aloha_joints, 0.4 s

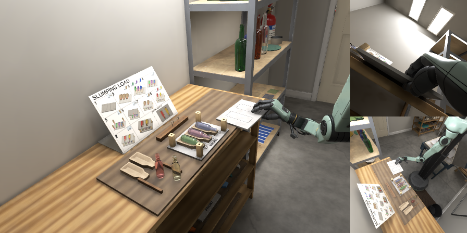R joints 71 13 52 115 -85 -120, 474 -385 21, 96 4 -29, 29 2 96, 5, tips 20 42 148, 31 66 150, 9 66 149, -14 51 75. Torso joints 672. Base. Camera 219 786 697, 47 -73 -50, -86 -49 -10
[1.235, 0.234, 0.908, 2.012, -1.476, -2.098, 0.05, 0.020, 0.042, 0.148, 0.031, 0.066, 0.150, 0.009, 0.066, 0.149, -0.014, 0.051, 0.075, 0.672, 0.000, 0.000, 0.000]

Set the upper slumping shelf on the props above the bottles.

[1.233, 0.250, 0.865, 2.041, -1.512, -2.142, 0.00, 0.024, 0.077, 0.133, 0.027, 0.049, 0.143, 0.007, 0.051, 0.141, -0.014, 0.051, 0.072, 0.672, 0.000, 0.000, 0.000]
